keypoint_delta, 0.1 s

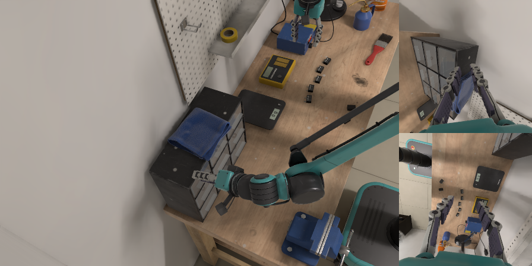R 224 926 994, 0 100 0, -87 0 49, 60. L -151 1007 532, -69 54 47, -62 -78 -2, 24. Camera 1366, -13 82 56, 99 16 0

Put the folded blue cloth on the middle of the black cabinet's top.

R500500500500500500500500500 L547527515486467500472476496
